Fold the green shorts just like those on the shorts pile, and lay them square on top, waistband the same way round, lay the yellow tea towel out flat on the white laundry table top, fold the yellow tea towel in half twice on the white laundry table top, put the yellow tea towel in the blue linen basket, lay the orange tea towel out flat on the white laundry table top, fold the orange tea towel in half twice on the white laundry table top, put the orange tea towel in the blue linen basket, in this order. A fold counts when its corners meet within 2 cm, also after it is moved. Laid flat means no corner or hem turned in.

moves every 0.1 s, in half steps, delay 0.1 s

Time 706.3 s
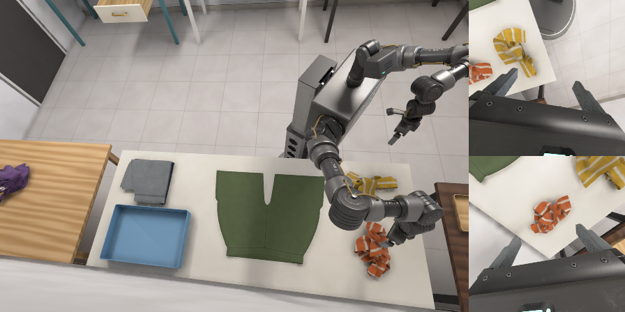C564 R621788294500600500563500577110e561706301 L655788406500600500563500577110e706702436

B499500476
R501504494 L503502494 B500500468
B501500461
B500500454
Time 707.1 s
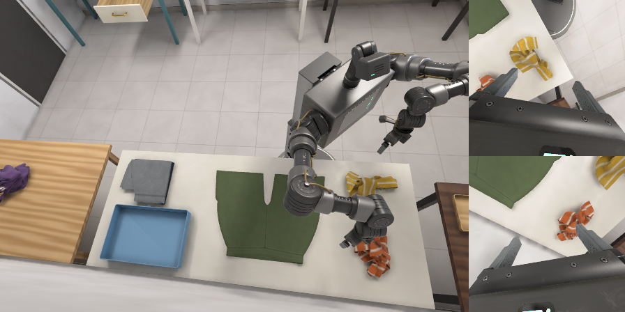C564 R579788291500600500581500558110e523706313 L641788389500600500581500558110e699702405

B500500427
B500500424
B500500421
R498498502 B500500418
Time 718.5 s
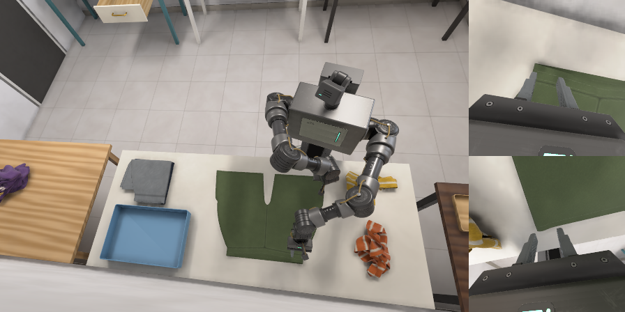C564 R579856378504595531401500512040e523755365 L537856277495591458401500512040e596774322

R500534496 L502534502
R498528498 L502528504
R498520500 L502518504
R500510500498500500500 L500510502
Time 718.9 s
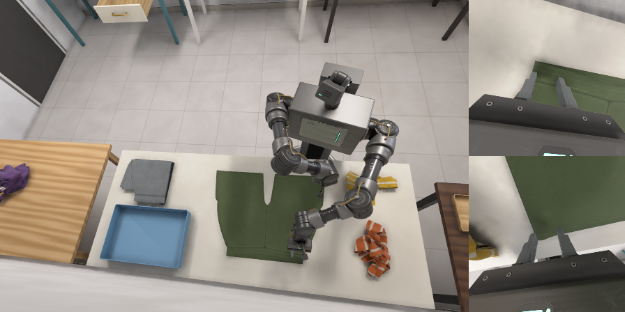C564 R578862378504595531401500512040e524759364 L538862277495591458401500512040e596778321

L500502500e500492502
Le498492502
L500498500
hold
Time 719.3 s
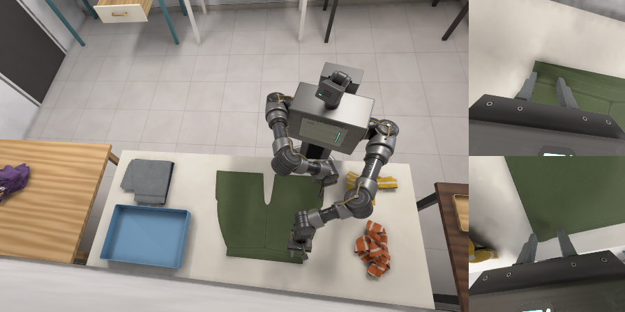C564 R579863378504595530401500512040e525760364 L538863277495591458401500512040e595777321

R500500500 L500500498
R500504502 L500504498
L500506498
R500504502
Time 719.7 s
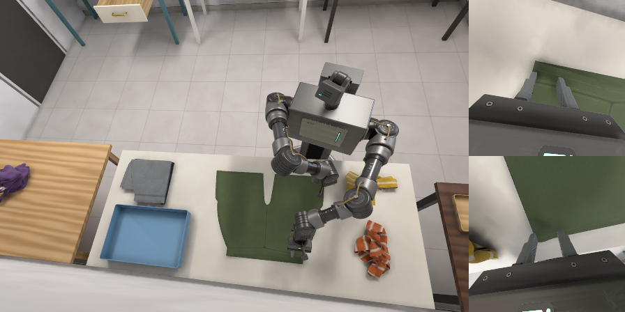C564 R579863378504595530401500512040e525760364 L538863277495591458401500512040e595778321

R500504502 L500504498
R500506502 L500506498
hold
hold
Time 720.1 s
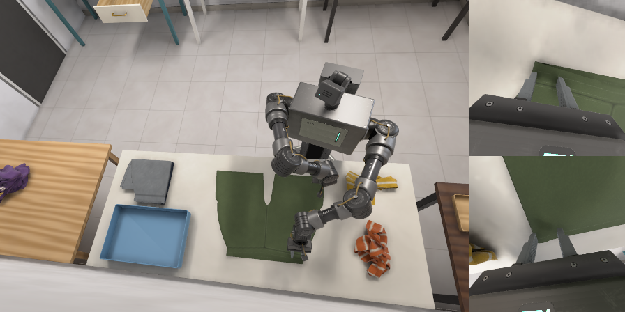C564 R579864378504595530401500512040e525761363 L538864277495591458401500512040e595778322

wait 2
R500502502 L500502500
R500504502 L500504498
R500504502 L500506498
R500504502 L500506498
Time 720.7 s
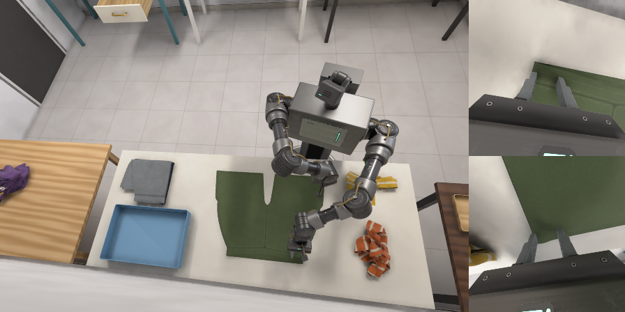C564 R579865379504595530401500512040e525761363 L538865276495591458401500512040e595779322

R500504502 L500504498
R500504502 L500504498
R500504500 L500504498
R500506500 L500506496
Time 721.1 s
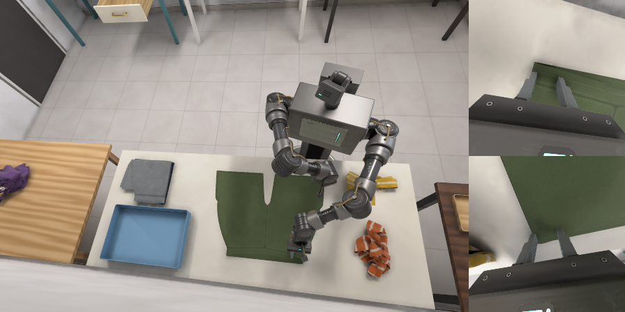C564 R579866379504595530401500512040e525762363 L538866276495591458401500512040e595780322

hold
R500504502
L500506498
hold
hold
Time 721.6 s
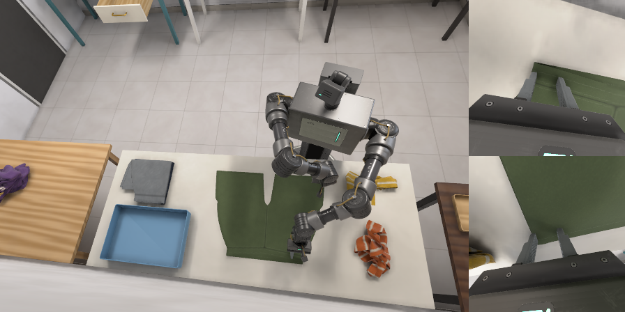C564 R579866379504595530401500512040e525762363 L537866276495591458401500512040e594780322

R500504500502500500495 L500506498500500500495
hold
R500504500500500500495
hold
R500504502500500500494 L502506498500500500494
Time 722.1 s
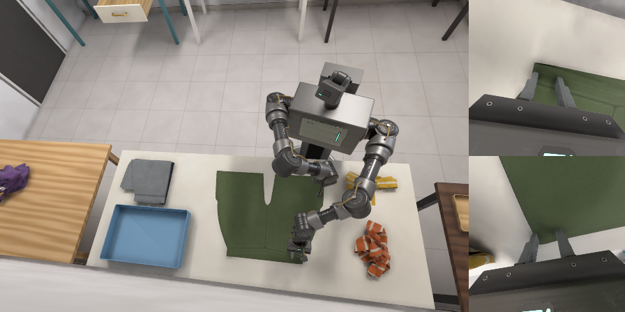C564 R579866379503595530401500512035e525762363 L537866276495591458401500512035e594780322

hold
R500504500502500498495 L500506498500500500495
hold
R500504500500500500495 L500506498500500500495
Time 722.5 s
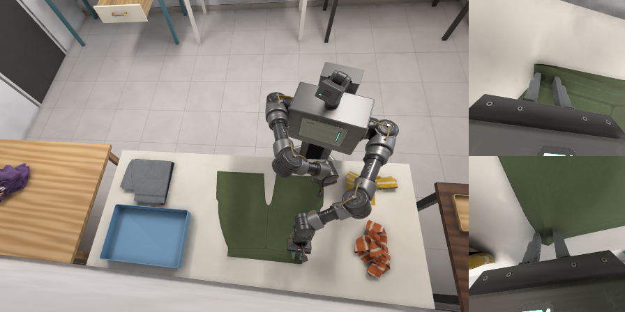C564 R579866379504595530401500512025e525762363 L537866276495591458401500512025e594780322

R500504500500500500500
R502504500500500500495 L502506498500500500494
hold
R502504500500500498495 L502506498500502500495
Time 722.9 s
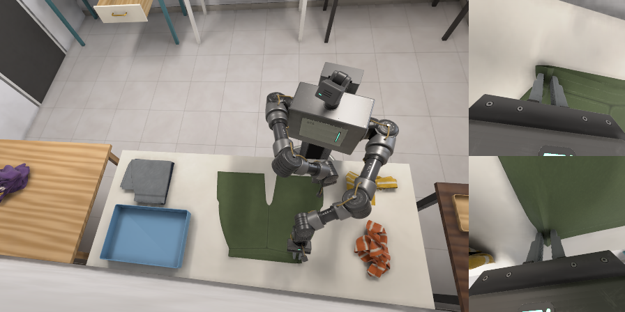C564 R579866379503595530401499512015e525762363 L537866276494590458401500512015e595780322

hold
R500504500502500500497
hold
L502508498500500498495
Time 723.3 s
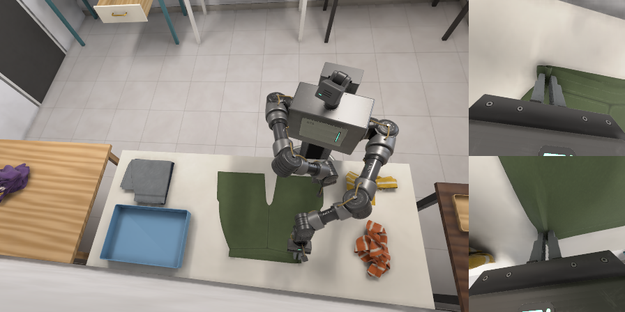C564 R579866379504595531401500512007e525762363 L537866276494590458401499513010e595780321

L502508498500500498495
L500506500
hold
L500508498
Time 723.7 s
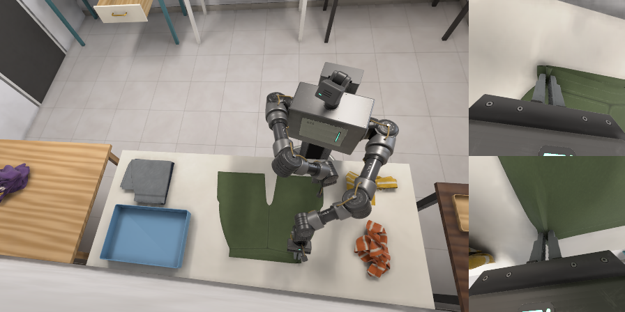C564 R579866379503595531401500512007e525762363 L537866276495590458401500513008e595780322

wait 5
L502506500
hold
L500508498
hold
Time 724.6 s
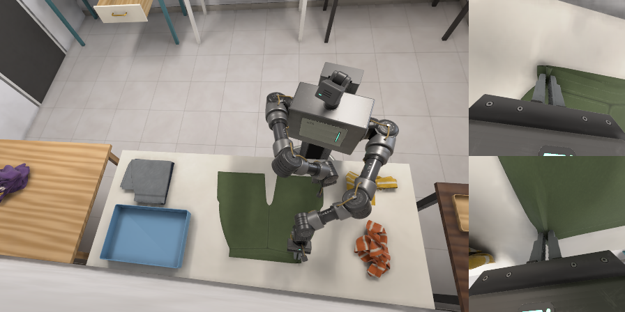C564 R579866379504595531401500512007e525762363 L537866276495590458401500513008e594780322

hold
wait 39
R500494502498500498500 L500502500
R500480500498500496500 L500496500
R498462500497500494500 L500488498498498500500
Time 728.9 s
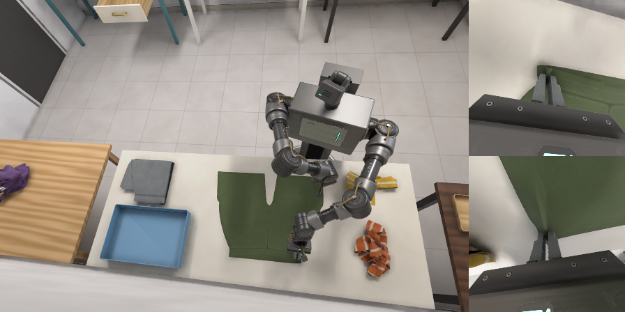C564 R579865379505595529401501512007e524761363 L537866276495590458401500513008e594779322

R494446501495500494500 L500480500
R492442503495500494500 L498476500496500502500
R490442501495500494500 L498476500
R488444499495500494500 L498478500498500500500
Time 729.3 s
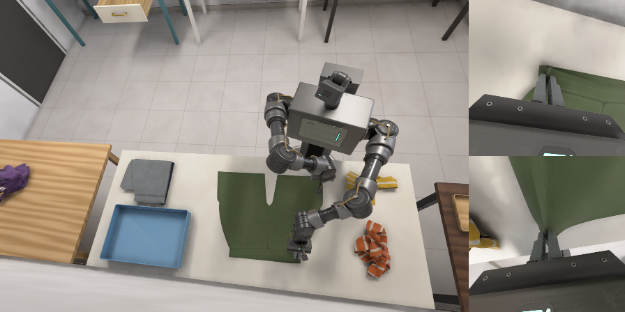C564 R577853379509596526401505512007e517752366 L537861276494590456401499512007e595777321

R484446502495500492500 L496478500496498500500
R480446502495500492500e458454522 L494478501
R476446502495500494500 L494478501496500500500
R474448503495500494500 L494478501
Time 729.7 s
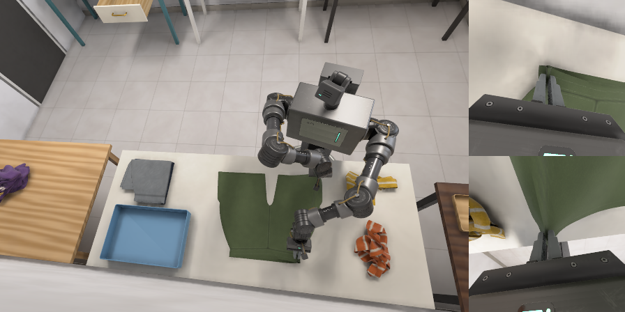C564 R573842379513597522401510512007e509743370 L536857276494589454401500512007e595774322

R472448503495500494500 L494480501496500500500
R470452503493500495500 L492480501496500500500
R468454503493500495500 L490480503496500500500
R464454504495500494500 L490478503
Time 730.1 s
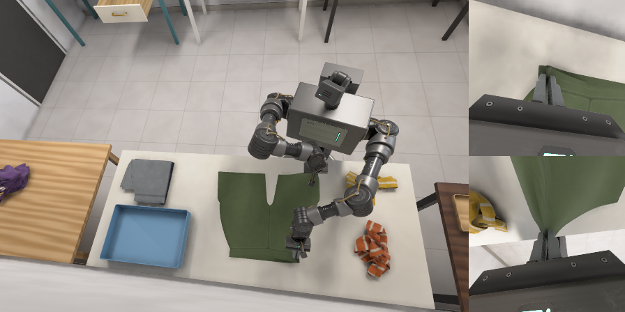C564 R566831380517597517402515512007e498736377 L534852276494587452401500512007e594771323

R462456504495502494500 L490480501496500500500
R460458504495502494500 L488480501
R460460504495500494500 L488480501496500500500
R458462504495500494500 L488480501
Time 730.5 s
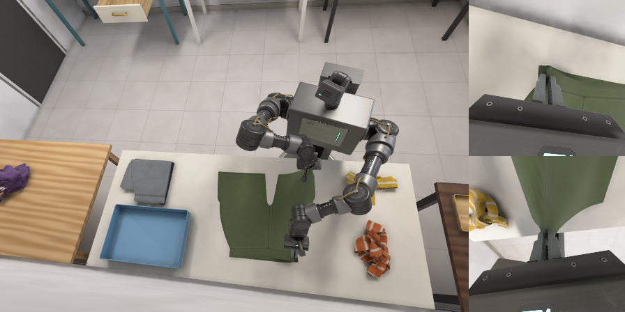C564 R558822380521597514403520512007e485731385 L532848276494586450401500512007e592769324

R456464506495500494500e442480548 L488482501496500500500
R454464505495502494500e441482552 L486482501
R452468507495502494500e441488552 L484480502496500500500
R450470505495500494500 L484482504496500500500
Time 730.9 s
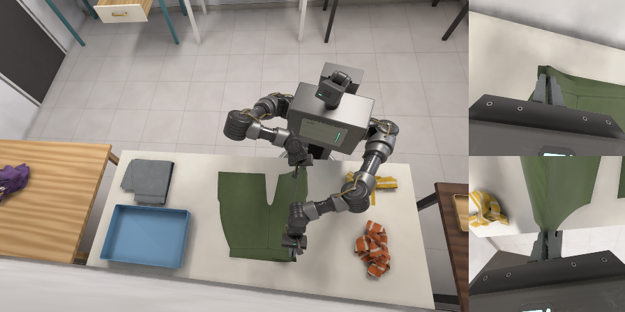C564 R549815381526596510404524512007e473727395 L529844277494585448401500512007e590767326

R450474507495500494500 L484482504496500500500
R450474505495502494500 L484482502
R450476505495502494500 L482484502496500500500
R458482506496500496500 L484488502
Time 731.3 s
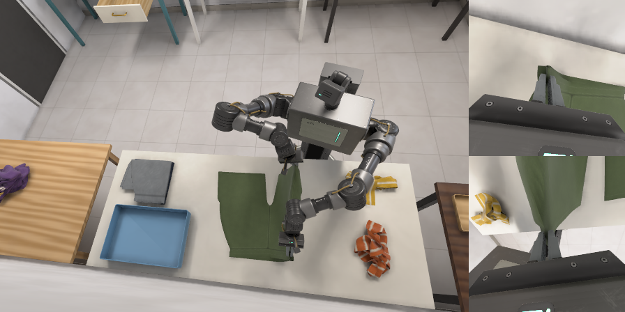C564 R538809382530595506405529512007e461728407 L525841277493584446401500512007e586766329

R470488505496500498500 L490492499
R486494501 L496494498
R496498500500500500500
R500500500502500500495 L502500500
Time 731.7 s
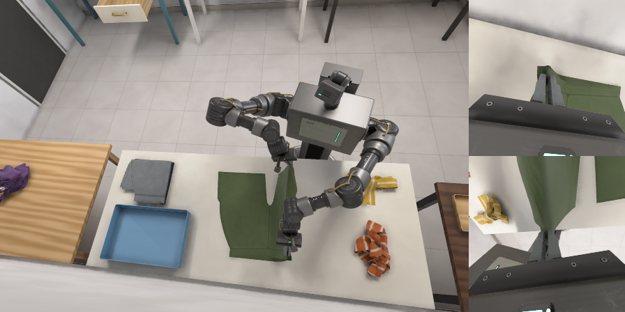C564 R534808383531595504405530511007e457729411 L524839277494584446401500512007e585766330

hold
R500500500500500500500
hold
hold
hold
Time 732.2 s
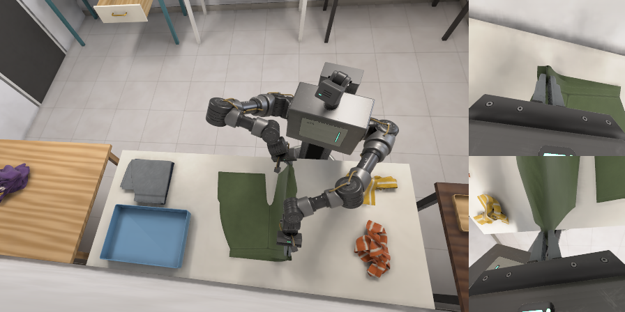C564 R534808383531595504405530511007e456729411 L524839278494584446401500512007e585766330

hold
hold
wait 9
R502498500 L504500500 B500500499
B500500497
